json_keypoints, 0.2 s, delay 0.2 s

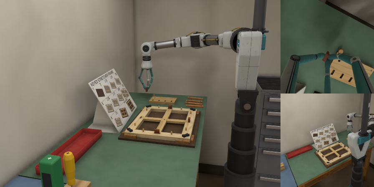R 636 -420 85, 1 0 -100, -100 8 -1, 6, tips 0 -14 200, 5 4 199, -7 5 198. Base. Camera 163 1333 556, 28 -92 -27, -96 -28 -2
{"arm": {"points": [634.9, -419.7, 205.1, 648.6, -421.3, 85.1, 622.5, -419.1, 85.0], "thumb": [0.0, -13.7, 199.8], "index": [5.1, 4.4, 198.5], "middle": [-6.5, 4.5, 198.4]}, "base": [0.0, 0.0, 0.000]}

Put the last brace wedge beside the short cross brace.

{"arm": {"points": [635.2, -419.3, 211.0, 645.4, -420.7, 91.1, 625.5, -419.0, 91.0], "thumb": [0.0, -4.0, 197.2], "index": [4.0, -3.0, 196.7], "middle": [-5.4, -1.9, 196.7]}, "base": [-0.1, -0.2, 0.000]}
